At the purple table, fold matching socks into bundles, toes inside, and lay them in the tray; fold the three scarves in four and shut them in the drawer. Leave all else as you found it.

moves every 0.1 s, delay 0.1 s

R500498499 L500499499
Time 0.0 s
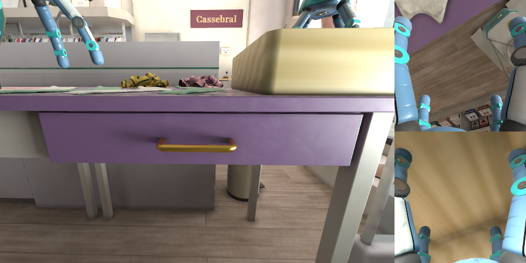C516 R558483344500600501403500476126t500427623i572500623m500572623r428500623e613441299 L445487312500600500597500525126t500573623i573500623m500427623r427500623e402412257 E486516

R500497499 L500497499
R500495499e500500501 L500495499e497500501
R500491499e501498501 L500491499e495499501
R501488499e500495501 L500488499e494496501
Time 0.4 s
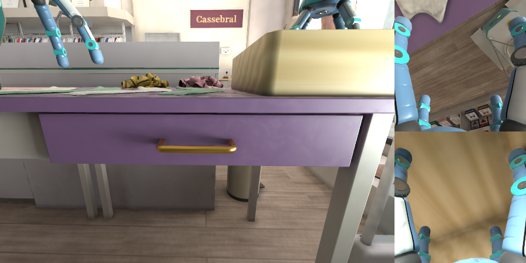C516 R558483344500600501403500476126t500427623i572500623m500572623r428500623e613442299 L445487312501600500597500525126t500573623i573500623m500427623r427500623e401413257 E486516

R501485499e500492500 L500485499e495493501
R500482499501500500500e500488500 L501482499501500500500e497490500
R500480499e499486500 L501479499e497488500
R500477499e499485500 L500477499e497486500
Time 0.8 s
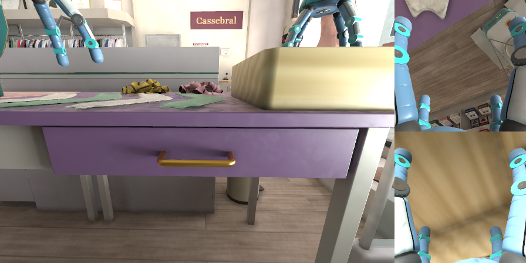C516 R558482344500600501403500476126t500427623i572500623m500572623r428500623e613444299 L445487312501600500597499525126t500573623i573500623m500427623r427500623e399416257 E486516

R500474499e498483500 L500474499e498484500
R500473499e498481500 L500473499e499484499
R500477499e498482499 L500477499e499485500
R500479499e499483499 L500479499e500485500
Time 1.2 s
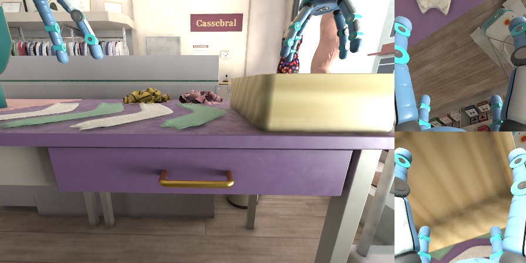C516 R558481345500600501403500476126t500427623i572500623m500572623r428500623e612446300 L445486312501600500597499525126t500573623i573500623m500427623r427500623e398419257 E486516

R500478499e499483499 L501479499e500484500
R500479499e499483499 L500479499e500484500
R500479499e499483499 L500478499e500484500
R500479499e499483499 L500479500e500484500
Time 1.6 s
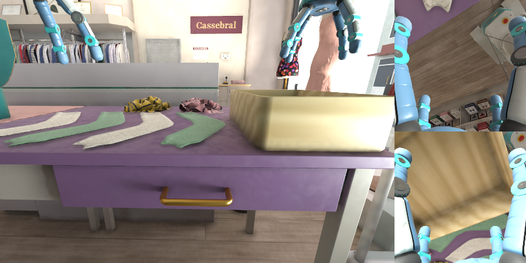C516 R558482345500600501403500476126t500427623i572500623m500572623r428500623e612448299 L444486312501600500597499525126t500573623i573500623m500427623r427500623e398421257 E486516

R501478499e499482499 L500479499e500484500
R501479499e499483499 L500479499e500484500
R500480499e499484500 L500480499e500484500
R500480500e499483500 L500480499e500484500
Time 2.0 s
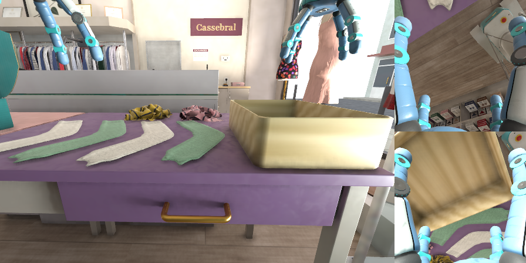C516 R558482345500600501403501476126t500427623i572500623m500572623r428500623e611449299 L444486313501600500597499525126t500573623i573500623m500427623r427500623e398423257 E486516

R500481499e499483499 L500480499e500484500
R500480499e499483499 L500480499e500485501
R500479499e499483500 L501480499e500484501
R500478499e499482500 L500478499e500483501
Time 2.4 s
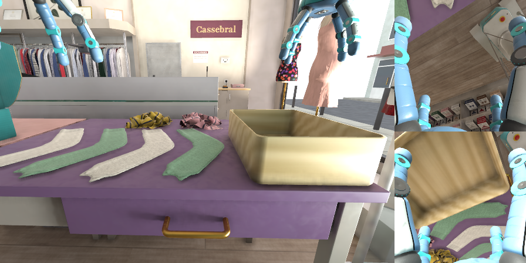C516 R558482345500600501403500476126t500427623i572500623m500572623r428500623e610450299 L444487313501600500597499525126t500573623i573500623m500427623r427500623e398424257 E486516

R500478499e499482500 L500478499e500483501
R500479499e499482500 L500479499e500483501
R500478499e499481500 L500478499e500483501
R500478500e499481500 L500478500e500483501
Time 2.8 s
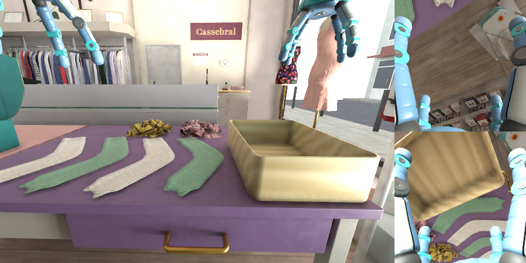C516 R558483345500600501403501476126t500427623i572500623m500572623r428500623e610452299 L444487313501600500597499525126t500573623i573500623m500427623r427500623e398427257 E486516

R500479499e499482500 L500480499e500483501
R501478499e499482500 L501478499e500483501
R501479499e499482500 L501478499e500483501
R500479499e499482500 L500479499e500484501
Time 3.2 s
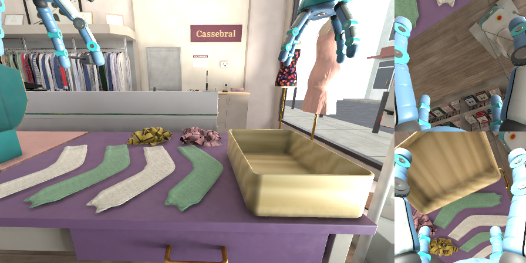C516 R558483345500600501403500476126t500427623i572500623m500572623r428500623e609453299 L445488313501600500597499525126t500573623i573500623m500427623r427500623e397428257 E486516

R500479499e499483501 L499479499e499484501
R500478499e499483501 L500478499e499483501
R500478499e499482501 L500478499e500483501
R500479499e499483500 L500480499e500484501
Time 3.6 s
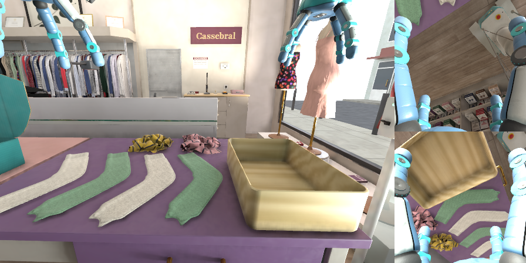C516 R558484346500600501403501476126t500427623i572500623m500572623r428500623e609454300 L444488313501600500597499525126t500573623i573500623m500427623r427500623e397430258 E486516

R500482499e499484500 L500482499e499486502
R500482499e499484501 L500481499e499486502
R500480500e499484501 L500480499e500485502
R501479499e499484501 L500479499e500485502
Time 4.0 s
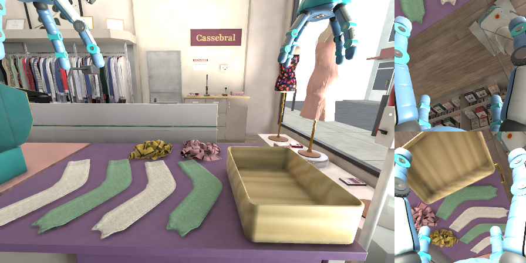C516 R558484346500600501403501476126t500427623i572500623m500572623r428500623e609455300 L444488313501600500597499525126t500573623i573500623m500427623r427500623e396431258 E486516

R501480499e499485501 L500480499e499485502
R500480499e499484501 L501480499e499485502
R500479499e499483501 L501479499e499485502
R500479499e499483501 L500479499e499485502
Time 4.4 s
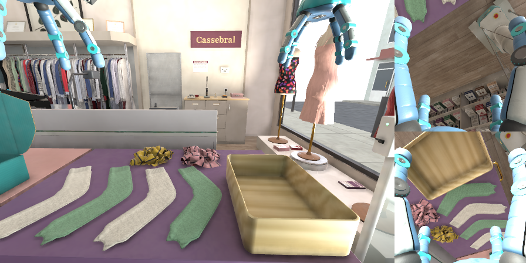C516 R558484346500600501403501476126t500427623i572500623m500572623r428500623e608457300 L444488314501600500597499525126t500573623i573500623m500427623r427500623e396433258 E486516

R500480499e499485501 L500480499e499486502
R500482499e499486501 L500482499e499488503
R500483499e500487501 L500484499e498489503
R500486498e501488501 L500486499e498489503
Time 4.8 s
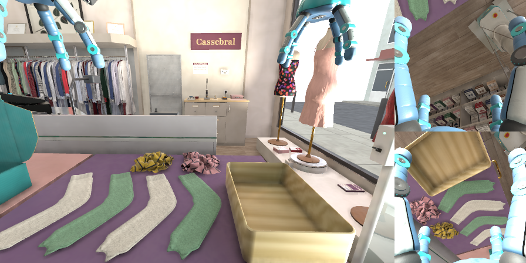C516 R558484346500600501403500476126t500427623i572500623m500572623r428500623e608458301 L444489314501600500597499525126t500573623i573500623m500427623r427500623e395435259 E486516

R501490498e500493501 L500490498e498494503
R501493499 L501493498e498500503
L500496499e499503503
hold
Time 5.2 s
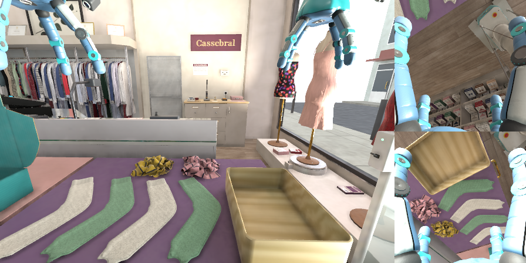C516 R558486346500600501403501476126t500427623i572500623m500572623r428500623e608460301 L444491313501600500597499525126t500573623i573500623m500427623r427500623e394438260 E486516

R500498499
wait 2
E501501
E508517
E521545
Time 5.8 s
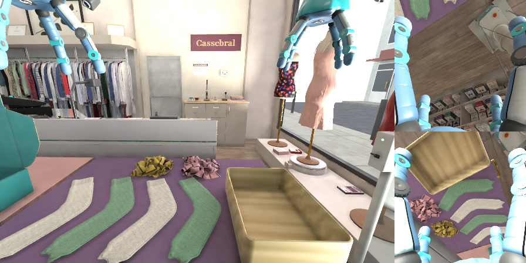C516 R558486346500600501403501476126t500427623i572500623m500572623r428500623e608459301 L444490314501600500597499525126t500573623i573500623m500427623r427500623e394438261 E486516

E536576
E545594
E544592
E533569
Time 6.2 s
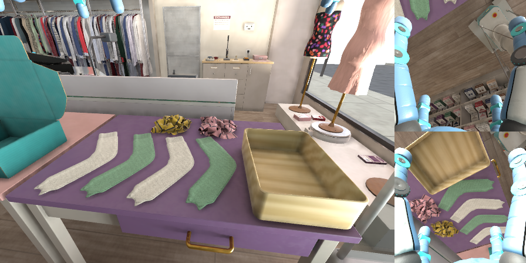C531 R572480339500600501401501489126t500427623i572500623m500572623r428500623e617453289 L456485322501600500599499512126t500573623i573500623m500427623r427500623e399432275 E493531

hold
hold
hold
hold
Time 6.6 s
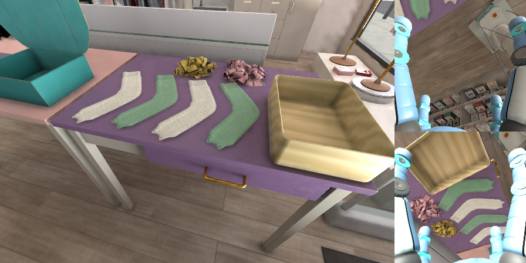C545 R584476333501600501400501500126t500427623i572500623m500572623r428500623e622449278 L466480329501600500600499501126t500573623i573500623m500427623r427500623e405428289 E500545

hold
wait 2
B500500502
B500500508
B500500519
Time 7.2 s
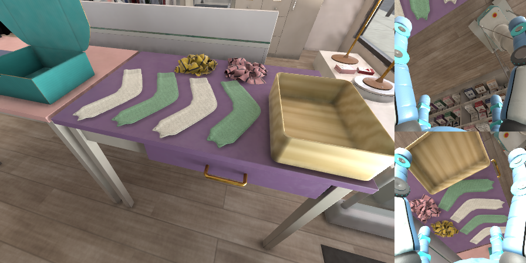C545 R584475333501600501400501500126t500427623i572500623m500572623r428500623e623449277 L466480329501600500600499501126t500573623i573500623m500427623r427500623e405427290 E500545

B500500530
L499498498 B500501538
R499498500 B500503545
L499499500 B500504552
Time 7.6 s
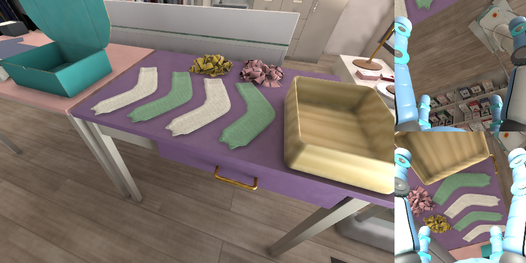C545 R584475333500600501400500500126t500427623i572500623m500572623r428500623e624449276 L466480329501600500600499501126t500573623i573500623m500427623r427500623e406427291 E500545

R499499501 B500506558
L499499499500499501500 B500508565
R499498499500499500500 B500510569
L500499499500500500500 B500513571
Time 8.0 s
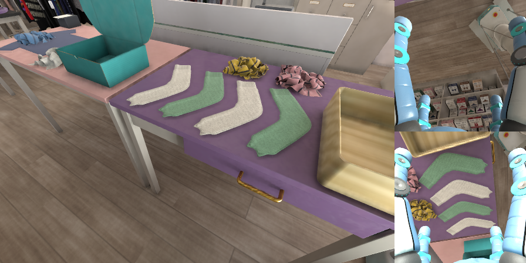C545 R584475334500600501400501500126t500427623i572500623m500572623r428500623e624449275 L466480329500600500600500502126t500573623i573500623m500427623r427500623e406427292 E500545

R500499499 B501515577
L499499500 B502518579
R498499501 B502520576
B503523572
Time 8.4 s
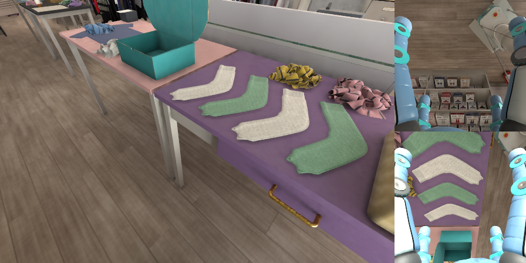C545 R584475334500600501400500499126t500427623i572500623m500572623r428500623e624449274 L466480329500600500600500502126t500573623i573500623m500427623r427500623e407427292 E500545

B503526565
B502529558
B501532554
B501534551
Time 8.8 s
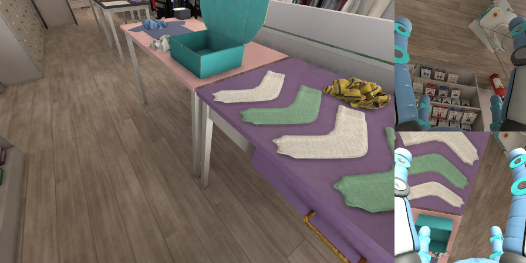C545 R584475334500600501400500499126t500427623i572500623m500572623r428500623e623449275 L466480329500600500600500502126t500573623i573500623m500427623r427500623e406427291 E500545

B500536547
B500539537
R501499498 B500541532
R501499498 B499543521
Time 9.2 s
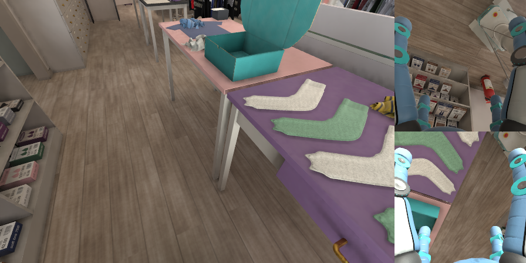C545 R584475334500600501400500499126t500427623i572500623m500572623r428500623e623449275 L466480329500600500600500502126t500573623i573500623m500427623r427500623e406427291 E500545

R501499500500501500500 B499545508
R502498498 L502498498 B498545508
hold
R500498497 B504546496
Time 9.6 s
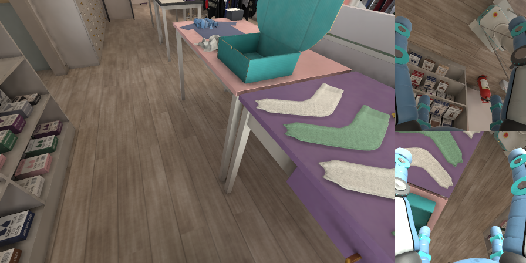C545 R584475333501600501400501500126t500427623i572500623m500572623r428500623e622449278 L466480329500600500600500502126t500573623i573500623m500427623r427500623e404427289 E500545

L501498498 B514546498
B526545486
R500501506499500500500 B536544480
R502501504 B544543479
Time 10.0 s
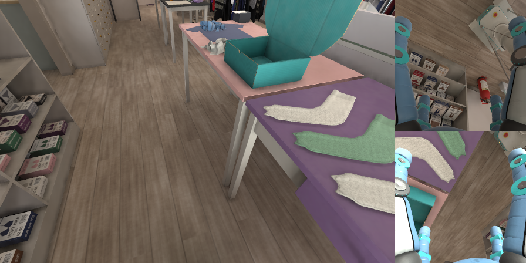C545 R584475333501600501400501500126t500427623i572500623m500572623r428500623e623449276 L466480329500600500600500502126t500573623i573500623m500427623r427500623e405427288 E500545

B551542478
B556541477
B560540477
B560539477
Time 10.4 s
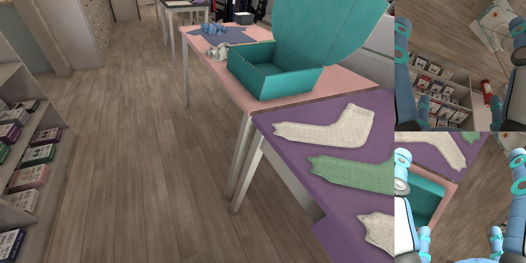C545 R584475333500600501400500500126t500427623i572500623m500572623r428500623e623449275 L466480329500600500600500502126t500573623i573500623m500427623r427500623e405427287 E500545

L501499500 B560538477
B555537476
R500497496 B549536476
L500497496500501500500 B542535476
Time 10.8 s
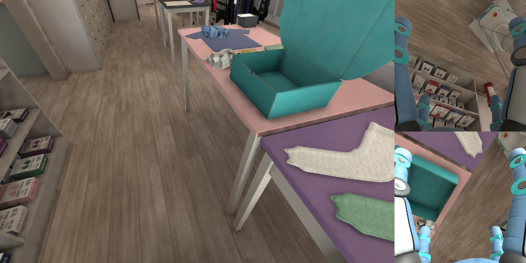C545 R584475333500600500400500500126t500427623i572500623m500572623r428500623e622449274 L466480329500600500600500502126t500573623i573500623m500427623r427500623e405427286 E500545

B533535476
B521534476
B509534476
L500497495 B501534473
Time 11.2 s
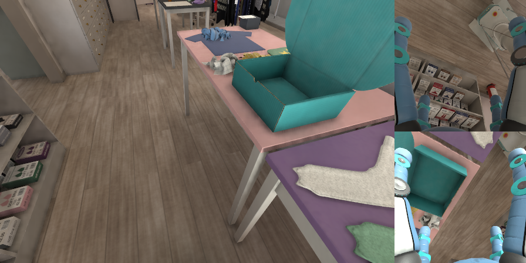C545 R584476333500600500400500500126t500427623i572500623m500572623r428500623e622448276 L466480329500600499600500501126t500573623i573500623m500427623r427500623e405427288 E500545

B499533474
B498532479
B499531470
B499531464
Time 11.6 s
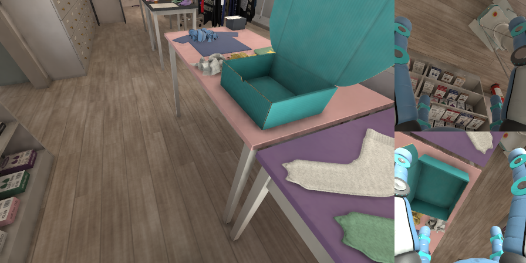C545 R584475333500600501400500500126t500427623i572500623m500572623r428500623e622449279 L466480329500600499600500501126t500573623i573500623m500427623r427500623e405427289 E500545

R501499498 B500530454
L503498496 B500527452
B501526443
R500499500 B502524436
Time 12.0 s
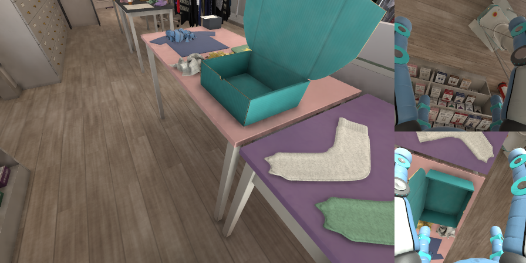C545 R584475333500600501400500500126t500427623i572500623m500572623r428500623e621449280 L467480329500600500600500501126t500573623i573500623m500427623r427500623e404428288 E500545

R501499500 B503522428
B504520423
L501498499 B505517420
R500499499 B505514415
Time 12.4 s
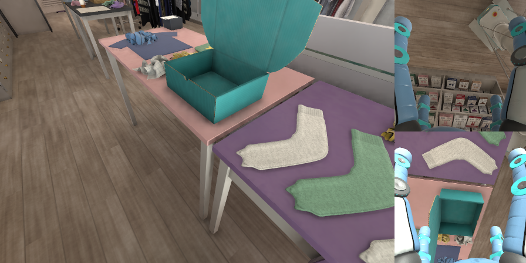C545 R585475333500600501400500500126t500427623i572500623m500572623r428500623e621449281 L467480329500600499600500501126t500573623i573500623m500427623r427500623e403428287 E500545

B506512411
B507509412
L501499500 B508506412
R500498500 B508503413
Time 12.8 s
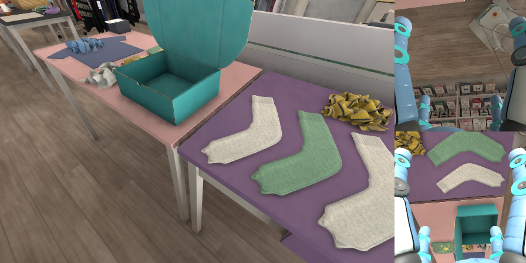C545 R585475333500600501400500500126t500427623i572500623m500572623r428500623e621449281 L467480329500600499600500501126t500573623i573500623m500427623r427500623e403428287 E500545

B509500413
R501499499 B510497418
B510494421
B510491427
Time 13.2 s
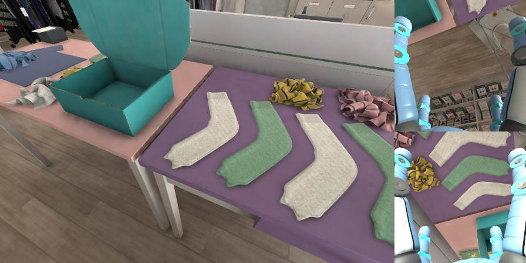C545 R585475333500600501400500500126t500427623i572500623m500572623r428500623e621449281 L467480329500600499600500501126t500573623i573500623m500427623r427500623e404428287 E500545

B509489434
B509486444
R499499500 B508483454
L499499499 B507481461
